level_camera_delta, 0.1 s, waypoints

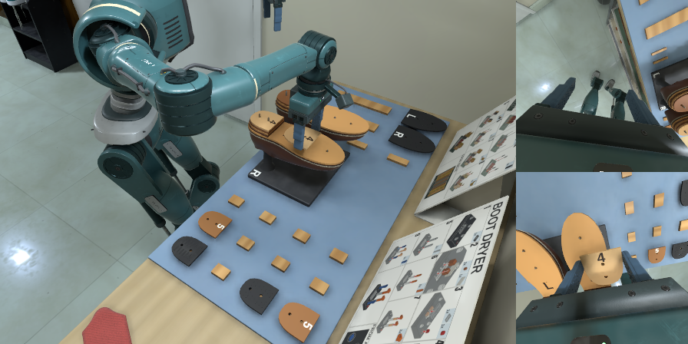R 112 561 696, 0 100 -1, -57 0 -82, 70. L 42 506 1201, 1 100 1, 29 0 -96, 92. Base. Camera 786, 0 70 72, 100 0 0

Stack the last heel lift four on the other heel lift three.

R502502554500500499493 L501501500499501500500
